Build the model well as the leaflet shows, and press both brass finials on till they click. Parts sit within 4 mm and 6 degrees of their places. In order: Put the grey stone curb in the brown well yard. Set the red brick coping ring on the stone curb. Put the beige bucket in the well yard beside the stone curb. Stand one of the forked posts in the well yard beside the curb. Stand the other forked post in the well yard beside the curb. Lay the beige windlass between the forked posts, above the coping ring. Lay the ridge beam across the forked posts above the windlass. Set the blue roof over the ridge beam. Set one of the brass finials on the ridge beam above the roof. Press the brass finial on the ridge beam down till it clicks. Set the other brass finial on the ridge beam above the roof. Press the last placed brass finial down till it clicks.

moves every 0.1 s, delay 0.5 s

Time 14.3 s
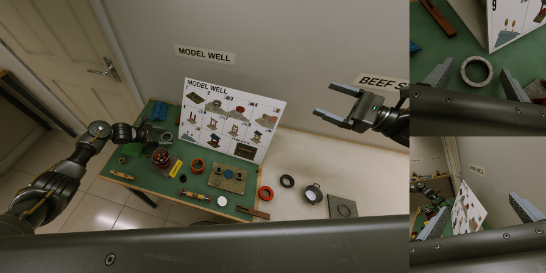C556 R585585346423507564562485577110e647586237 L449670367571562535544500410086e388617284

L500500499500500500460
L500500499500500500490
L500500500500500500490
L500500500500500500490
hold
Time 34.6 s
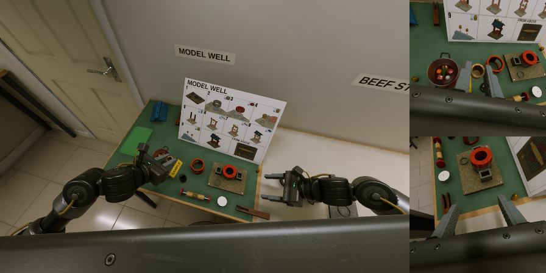C556 R552657300430566527535500594072e639600234 L466640321546562563580501441023e380627247

L531517493500503500500e499500505
L525515494500503500500e466499537
L523518494e467497545
L526520494500502500500e483497542
L526520494500502500500e495498533
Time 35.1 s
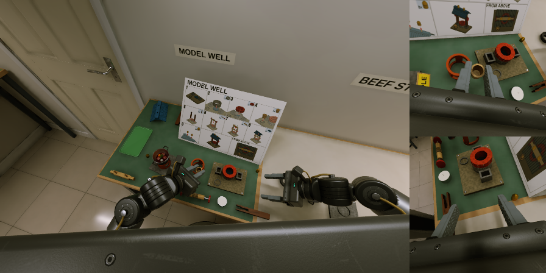C556 R552657300430566527535500594072e639600234 L493652314554561557573500431023e418641226

L517518495e496498524
L507514498e494497516
L500507500e495498509
R498500500
hold
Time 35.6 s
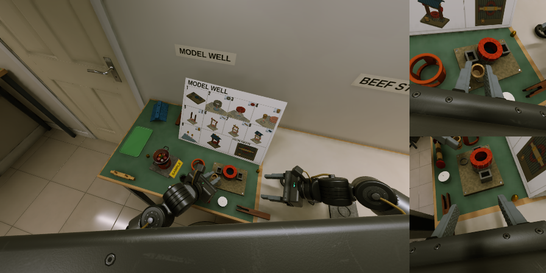C556 R553657300430567527535500594072e639600233 L508661311557561555570500428023e413641239

hold
hold
hold
L499502500
L499504499e497498505
